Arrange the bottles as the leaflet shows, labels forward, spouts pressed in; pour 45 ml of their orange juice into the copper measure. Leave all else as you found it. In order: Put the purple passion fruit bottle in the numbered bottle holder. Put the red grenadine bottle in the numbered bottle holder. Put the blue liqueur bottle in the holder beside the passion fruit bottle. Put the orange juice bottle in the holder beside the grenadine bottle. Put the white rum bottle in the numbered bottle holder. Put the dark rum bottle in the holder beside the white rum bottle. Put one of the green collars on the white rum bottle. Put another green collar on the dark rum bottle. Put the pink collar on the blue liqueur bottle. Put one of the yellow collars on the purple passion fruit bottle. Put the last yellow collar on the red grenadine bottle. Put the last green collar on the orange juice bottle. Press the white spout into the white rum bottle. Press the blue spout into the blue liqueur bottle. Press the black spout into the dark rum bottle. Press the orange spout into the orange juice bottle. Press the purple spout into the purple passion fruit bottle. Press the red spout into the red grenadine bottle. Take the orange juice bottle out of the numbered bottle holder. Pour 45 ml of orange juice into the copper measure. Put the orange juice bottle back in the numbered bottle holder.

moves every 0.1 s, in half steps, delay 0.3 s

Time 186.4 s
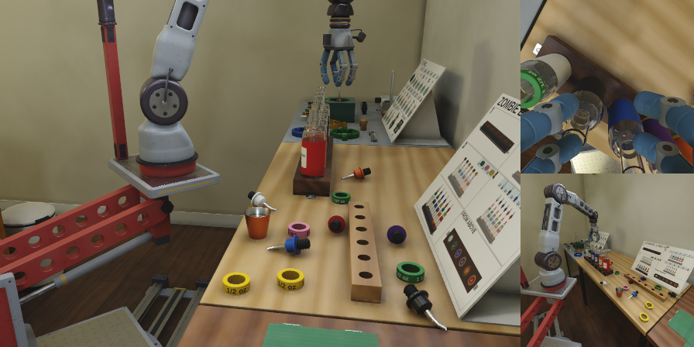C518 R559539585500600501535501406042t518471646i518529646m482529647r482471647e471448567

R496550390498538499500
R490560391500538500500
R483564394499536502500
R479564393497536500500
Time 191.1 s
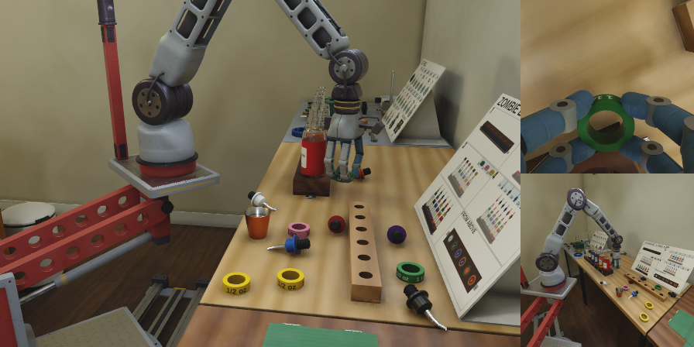C518 R549580510500600500449500414018t521483645i518517645m482515645r482483645e484456538

R526428603502456501500
R525428602502456501500t497530482i501457471m501458471r501543472
R522428603503458500500i501457471m501458471r501543472
R521430604503460500500i501457471m501458471r501543472
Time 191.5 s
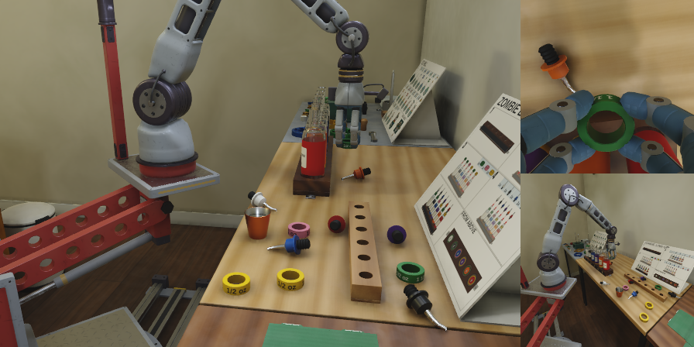C518 R555565531500600500478500402018t521483645i518517645m482515645r482483645e478451549

R517430606500460500500i501457471m501458471r501543472
R508436608500458500500i502456471m502458471r502543472
R497444606502454501500i502456471m502458471r502543472
R484456607503452500500t497530482i502457471m502458471r502543472
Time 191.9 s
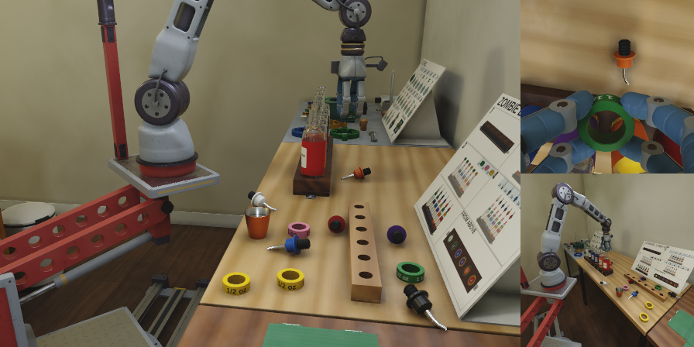C518 R559550552500600500507500400018t521483645i518517645m482515645r482483645e473448557

R471466610501448498500i502457471m502458471r502543472
R457478613500446500500i502457471m502458471r502543472
R449486611502444501500i502457471m502458471r502542472
R452500596502452501500i502457471m502458471r502542472
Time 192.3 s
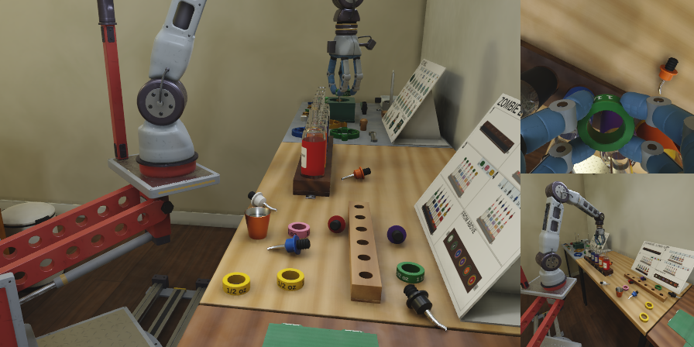C518 R556541573500600500540500408018t521483645i518517645m482515645r482483645e468446563

R460512575502462501500i502456470m502458471r502542472
R478514543502478501500i502456470m502458471r502542472
Rt496530482i502457471m502458471r502542472
Ri502457471m502458471r502543472
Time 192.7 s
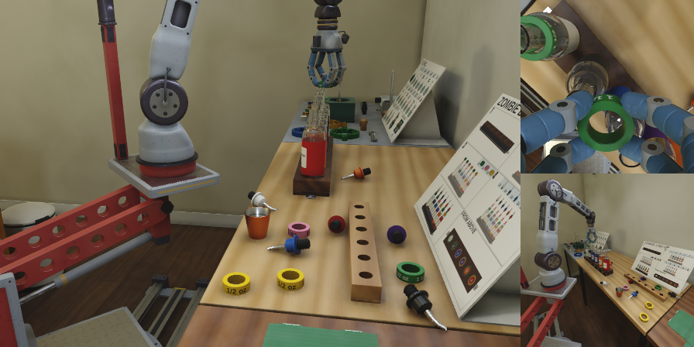C518 R547540593500600500568500427018t521483645i518517645m482515645r482483645e462445568

Ri502456470m503458471r503542472
Ri503456470m503458471r503542472
R504502501497500508500i503456470m503458471r503542472
R510504503492500524500i503456470m503458471r503542472
